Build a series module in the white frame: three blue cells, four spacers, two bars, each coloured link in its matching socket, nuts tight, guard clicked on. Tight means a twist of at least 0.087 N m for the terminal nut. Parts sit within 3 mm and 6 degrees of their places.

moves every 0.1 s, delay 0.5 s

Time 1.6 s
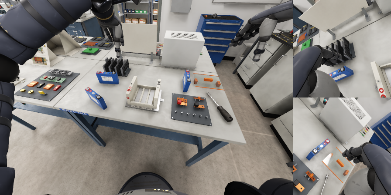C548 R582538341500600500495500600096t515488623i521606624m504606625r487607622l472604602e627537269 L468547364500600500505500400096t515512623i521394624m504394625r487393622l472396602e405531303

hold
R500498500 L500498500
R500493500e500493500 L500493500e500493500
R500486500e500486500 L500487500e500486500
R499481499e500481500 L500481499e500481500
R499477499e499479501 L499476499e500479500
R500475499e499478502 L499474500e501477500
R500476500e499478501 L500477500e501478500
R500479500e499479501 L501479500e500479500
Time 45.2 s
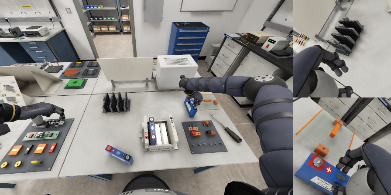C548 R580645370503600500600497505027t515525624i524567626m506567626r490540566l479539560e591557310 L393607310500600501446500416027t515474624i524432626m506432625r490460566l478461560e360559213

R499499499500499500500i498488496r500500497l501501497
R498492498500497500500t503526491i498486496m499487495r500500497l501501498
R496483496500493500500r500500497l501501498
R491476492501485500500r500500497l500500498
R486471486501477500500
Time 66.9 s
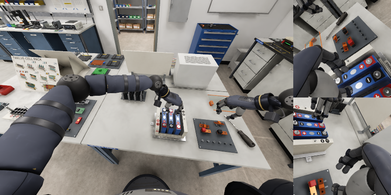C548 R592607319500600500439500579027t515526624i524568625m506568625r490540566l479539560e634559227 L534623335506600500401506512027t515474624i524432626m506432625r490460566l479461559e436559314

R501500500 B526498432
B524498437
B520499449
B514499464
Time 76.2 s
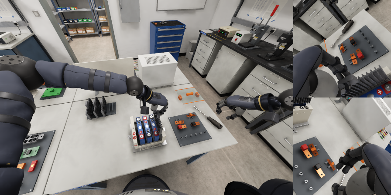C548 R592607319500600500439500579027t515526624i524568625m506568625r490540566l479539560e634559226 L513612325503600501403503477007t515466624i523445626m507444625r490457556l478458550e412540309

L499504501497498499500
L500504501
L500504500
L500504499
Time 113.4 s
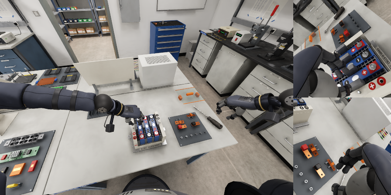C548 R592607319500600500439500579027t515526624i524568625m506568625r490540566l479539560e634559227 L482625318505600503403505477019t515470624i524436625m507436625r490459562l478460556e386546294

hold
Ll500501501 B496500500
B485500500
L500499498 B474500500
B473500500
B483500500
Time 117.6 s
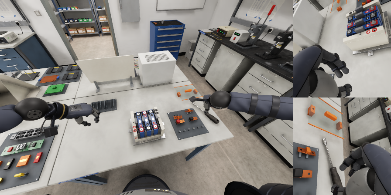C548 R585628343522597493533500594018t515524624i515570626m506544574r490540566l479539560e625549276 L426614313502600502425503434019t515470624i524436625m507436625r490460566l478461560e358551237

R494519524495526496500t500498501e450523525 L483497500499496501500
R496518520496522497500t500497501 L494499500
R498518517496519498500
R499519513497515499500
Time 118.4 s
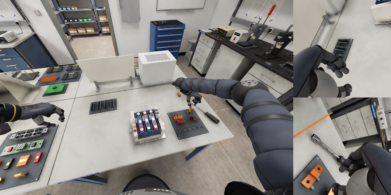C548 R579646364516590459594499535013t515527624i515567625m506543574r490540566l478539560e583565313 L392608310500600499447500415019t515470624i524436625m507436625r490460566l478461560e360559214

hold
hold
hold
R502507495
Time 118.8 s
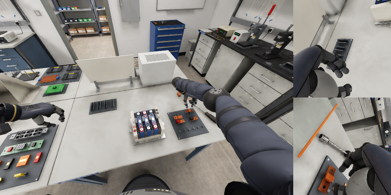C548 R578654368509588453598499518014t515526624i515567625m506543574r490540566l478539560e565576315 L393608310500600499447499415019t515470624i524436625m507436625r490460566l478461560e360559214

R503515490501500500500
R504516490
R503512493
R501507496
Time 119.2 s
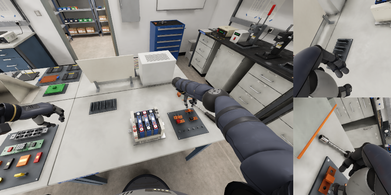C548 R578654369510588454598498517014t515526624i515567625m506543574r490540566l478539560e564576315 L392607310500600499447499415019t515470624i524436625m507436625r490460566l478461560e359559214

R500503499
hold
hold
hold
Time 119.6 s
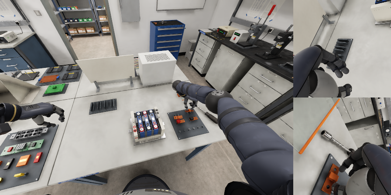C548 R579659366510589455598498517014t515526624i515567625m506543574r490540566l478539560e568578314 L392607310500600499447500415019t515470624i524436625m507436625r490460566l478461560e360559214

Rt500505500i500496500
Rt500506500i500495500
hold
Rt501505500i501494500
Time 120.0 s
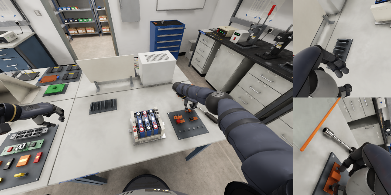C548 R579660365510589455598498517013t515527624i515567625m506543574r490540566l478539560e568579314 L392608310500600499447500415019t515470624i524436625m507436625r490460566l478461560e360559214

Rt500505500i500499500
hold
Rt500503499i500496499
Rt501506498i501491498m500500498r500500498l501500499
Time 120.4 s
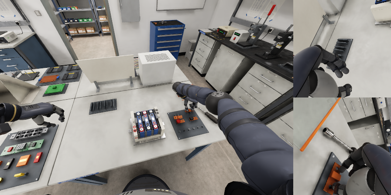C548 R579660365510589455598498517009t515530624i515565626m506543574r490540566l478539560e568579314 L392607310500600499447500415019t515470624i524436625m507436625r490460566l478461560e360559214

Rt501510496i502488496m500500497r500500497l501500497
Rm500500497r500500497
R500499500t502512496i502489496m500500497r500500497l501500497
R498492500i502490497m500500497r500500497
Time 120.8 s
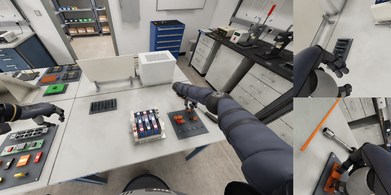C548 R579660365510589455598498517003t515534625i515562626m506543574r490540566l478539560e568579314 L392607310500600499447500415019t515470624i524436625m507436625r490460566l478461560e360559214

R493484501501500500500t501511497m500500497r500500497l500500498
R480477497503500500500m500500497r500500497l500500498
R465474491505500501500e515476503
R453475486507500501500m500500497r500501497l500501498e508477504
R446477484508499501500
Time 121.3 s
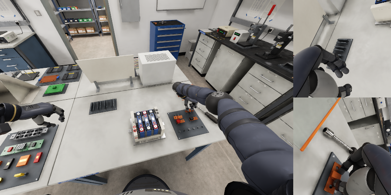C548 R579660365510589455598498517002t515535624i516559625m506544571r490540563l479539556e568579314 L392607310500600499447500415019t515470624i524436625m507436625r490460566l478461560e360559214

R443478484508499502500m500500497l500501498
R443478484508499502500r499501499
R444478485508499502500e481485507
R445479485508499502500t502511497m500501499r500501499l500501499e473475509
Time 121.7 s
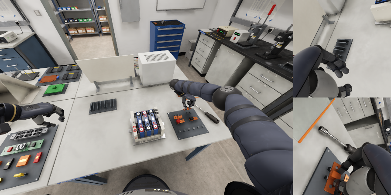C548 R570652363509591459598498518001t515535624i516559625m506544567r490540559l479539554e573571314 L392607310500600499447499415019t515470624i524436625m507436625r490460566l478461560e359559214

R448481485507500502500e469476508
R453484487506500501500e473486504
R464489490504499501500r499502499e479495502
R472493492503499501500e482497501
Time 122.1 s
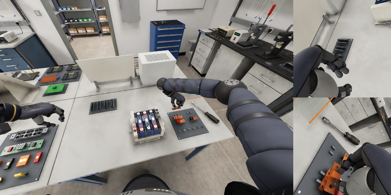C548 R546642357508596472598497519001t515535624i516559625m506544564r490541557l479540552e572565316 L392607310500600499447500415019t515470624i524436625m507436625r490460566l478461560e360559214

R469495491505500502500
R462495489506500502500
R464496490505499501500
R468497492504499501500
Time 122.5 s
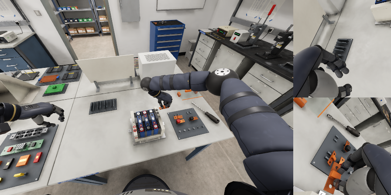C548 R524633351507598483598497520002t515535624i516559625m506545563r490542556l478541551e560556319 L392607310500600499447500415019t515470624i524436625m507436625r490460566l478461560e360559214

R469499491505499501500
R469501491505499501500e477512496
R474505492504500501500e482519495
R481507494503500501500e488521495
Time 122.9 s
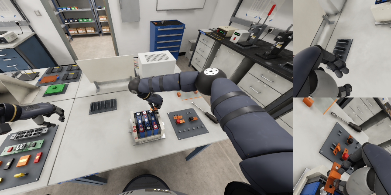C548 R508631347505599490598497520002t515535624i516559625m506545563r490543556l478541551e550557320 L392607310500600499447499415019t515470624i524436625m507436625r490460566l478461560e359559214

R490505497e494512497
hold
hold
hold
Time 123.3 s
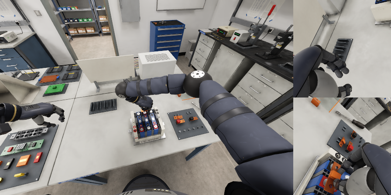C548 R494631344504600498598497521002t515535624i516559625m506545563r489543556l478541551e540559318 L392608310500600499447499415019t515470624i524436625m507436625r490460566l478461560e360559214

hold
R500502499501502502500
R500505498501504504500e505510500
R501506498e504513499
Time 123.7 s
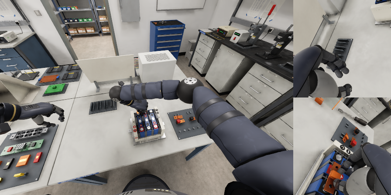C548 R489632343503600500598497521002t515535624i516559625m506545563r489543556l478541551e537565317 L392607310500600499447500415019t515470624i524436625m507436625r490460566l478461560e360559214

R502506499e503512498
R501506500e501508498
R500506500e499504499
R500504500
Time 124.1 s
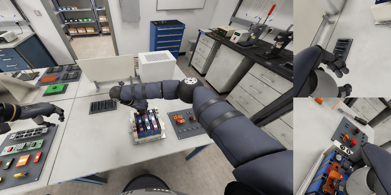C548 R489633343502600501598498520002t515535624i516559625m506545563r489543556l478541551e537565317 L392607310500600499447500415019t515470624i524436625m507436625r490460566l478461560e360559214

R500502500
hold
hold
R500501500t501505498i501494498
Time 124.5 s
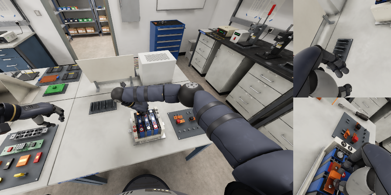C548 R489636342499600501598500518002t515535624i516559625m506545563r489543556l478541551e538570316 L392607310500600499447500415019t515470624i524436625m507436625r490460566l478461560e360559214

R500500500t500501500i500501500
Rt500499500i500502500
R500499500t500497500i500503500
R500494500t500498500
R501487500500499500500
R504485500500495500500t500499500i499500500m500500502r500499502l500499501
R509486501499488499500t500499500i499500500m500500504r500498506l501498505e512479506
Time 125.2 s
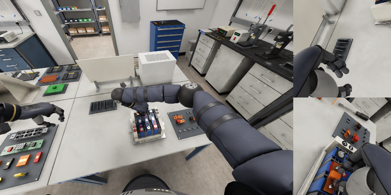C548 R489636342500600501598500518004t515534624i516560625m506545563r489543556l478541551e538570316 L392607310500600499447500415019t515470624i524436625m507436625r490460566l478461560e360559214

R516490502497480498500m500499504r500499504l500499504e519472507
R521493502496473498500m500499507r501497504l501498504
R523496502496470498500m500500504r501498504l501499504
R524498502496469497500m500501504l501500504
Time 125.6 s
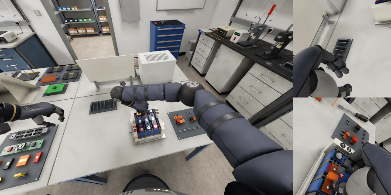C548 R489633342499600501598500520007t515532624i517562625m506545563r489543556l478541551e539569317 L392607310500600499447500415019t515470624i524436625m507436625r490460566l478461560e360559214

R523500502497468496500m500500502r500500502e532482500
R523501502497468496500m500500502r499500502 Le500498499
R523501502497468496500m500500502e536488496
R523502502498468496500r500501501e540495493
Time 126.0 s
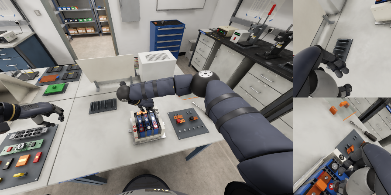C548 R497628343502600497586499551007t515531624i516563625m507544570r490540562l478539556e548559319 L392607310500600499447500415019t515470624i524436625m507436625r490460566l478461560e360559214

R523504501499468496500r500501501e539494491
R524504501500468496500m500499501e537490489
R523506501500469495500e535490488
R523508500500469495500e534491486
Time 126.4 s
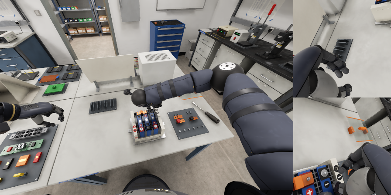C548 R507629344510599495552499585007t515531624i516563625m507544572r490540565l479539559e562552319 L392607310500600499447500415019t515470624i524436625m507436625r490460566l478461560e360560214

R523509500501468496500e538495482
R524510501502468496500e541504478
R524512501502468496500e545514473
R525512501502468496500e543516470
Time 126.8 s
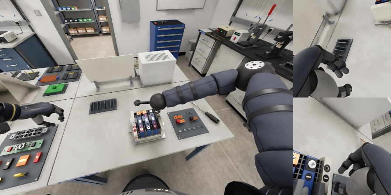C548 R518631344518598501505498600007t515531624i516563625m507544574r490540566l479539559e579549315 L392607310500600499447500415019t515470624i524436625m507436625r490460566l478461560e360559214

R525513500503468497500e539512469
R525513500504468498500e534508468
R525512501504468498500e526501474
R525512501504469498500e514489483
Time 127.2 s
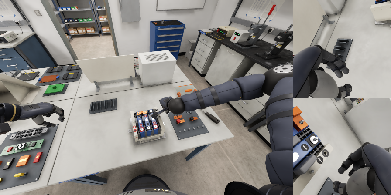C548 R528635345522597513457498590007t515531624i516563625m507543574r490540566l479539559e595547308 L392607310500600499447500415019t515470624i524436625m507436625r490460566l478461560e360559214

R525514502505469499500
R524514502505469499500
R519511502504475500500
R514509502502482500500e498497502
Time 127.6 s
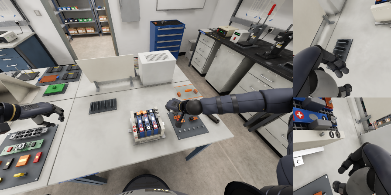C548 R539640346517595527420498559007t515531624i516563625m507543574r490540566l479539559e612552295 L392607310500600499447500415019t515470624i524436625m507436625r490460566l478461560e360559214

R513510500501484499500e501505499
R514511499501485499500 Le500499500
R511513500502487500500
R508514501502490501500e503517498
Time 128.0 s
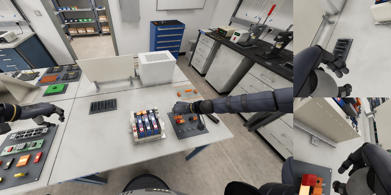C548 R549646347504592540401497517007t515531624i516563625m507543574r490540566l479539559e615546291 L392607310500600499447500415019t515470624i524436625m507436625r490460566l478461560e360559214

R504510500500495500500e503512498
R501502500e501503500
hold
hold
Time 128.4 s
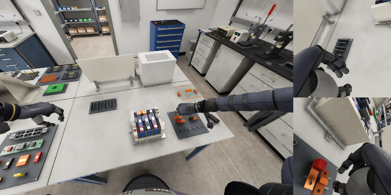C548 R554650347495591542400497493007t515531624i516563625m507543574r490540566l479539559e615547291 L392607310500600499447500415019t515470624i524436625m507436625r490460566l478461560e360559214

R499504502t500495500i499505500
R499509505499500500500
R499511506
R498510506e496513504
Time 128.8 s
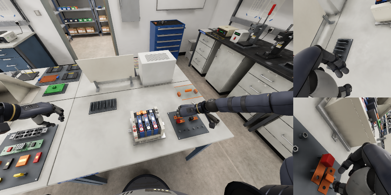C548 R556653347492590542401497486007t515531624i516563625m507543574r490540566l479539559e615551290 L392607310500600499447500415019t515470624i524436625m507436625r490460566l478461560e360559214

R499510505e498513501
R499509504500500500500e497510502
R499506502e497507503
Re499503501
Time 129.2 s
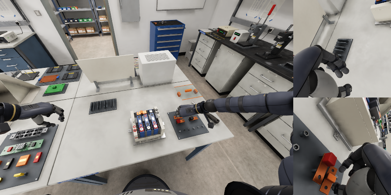C548 R555656349492591541401497486013t515527624i515567625m507543574r490540566l479539559e614553292 L392607310500600499447500415019t515470624i524436625m507436625r490460566l478461560e360559214

hold
hold
hold
Rt500505500i500496500
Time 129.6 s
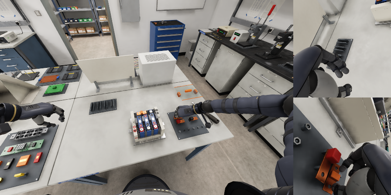C548 R555660351492591541401497486014t515526624i515567625m507543574r490540566l479539559e613558293 L392607310500600499447500415019t515470624i524436625m507436625r490460566l478461560e360559214

hold
Rt500505500i500495500
Rt500504500i501495500
Rt500504500i501495500
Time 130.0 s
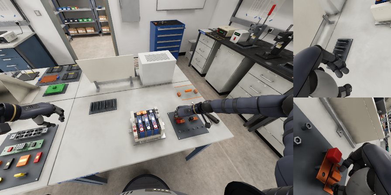C548 R555661351492591541401497486014t515526624i515567625m507543574r490540566l479539559e613559293 L392607310500600499447500415019t515470624i524436625m507436625r490460566l478461560e360559214

Rt500505500i500501500
Rt500502499i500498499
Rt501505498i501494498m500500499r500500499l500500499
Rt501509497i501489497m500500497r500500497l500500497
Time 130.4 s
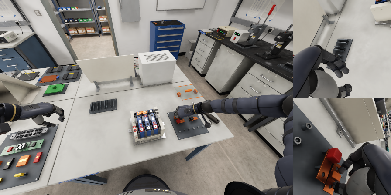C548 R555660351492591541401497486007t515531624i515563625m507543574r490540566l479539559e613559293 L392607310500600499447500415019t515470624i524436625m507436625r490460566l478461560e360559214

Rt501510497i501489497
R500499500t501510497m500500497r500500497
R501492499t501511497m500500497r500500497l501501498e504496496
R499484497499500500500m500500497l501501498e507490493
